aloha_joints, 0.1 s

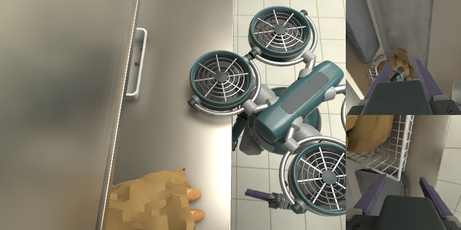R joints -18 -3 -18 105 148 74 -21, 258 -183 358, 35 -31 -88, -57 68 -46, 75. L joints -28 42 -19 99 -20 43 130, 253 106 517, 57 -82 0, 0 0 100, 54. Torso joints 207. Camera 620 149 2055, -21 -34 -92, -76 64 -6
[-0.484, 0.734, -0.337, 1.727, -0.357, 0.753, 2.262, 0.67, -0.320, -0.048, -0.312, 1.831, 2.576, 1.290, -0.358, 0.94, 0.207]

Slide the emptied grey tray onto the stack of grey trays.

[-0.485, 0.737, -0.333, 1.727, -0.355, 0.755, 2.262, 0.67, -0.355, 0.007, -0.266, 1.867, 2.632, 1.260, -0.378, 0.88, 0.207]
